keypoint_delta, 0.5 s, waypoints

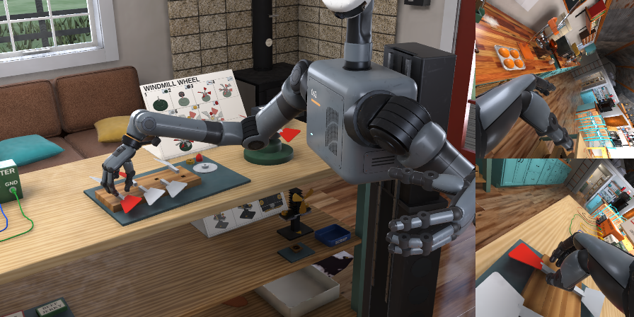R -384 703 1502, 0 100 -1, -80 0 -60, 23, tips 16 27 123, 25 66 124, 6 67 125, -13 40 67. L 223 364 709, -98 1 22, 21 -34 92, 96, tips 17 13 122, 29 -106 124, 6 -107 125, -18 -107 121. Base. Camera 772, -1 38 93, 100 3 0

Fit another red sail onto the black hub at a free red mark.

R500519501496500496503500502t501501500i500499500m500499500r500500500 L500500500 B500500500
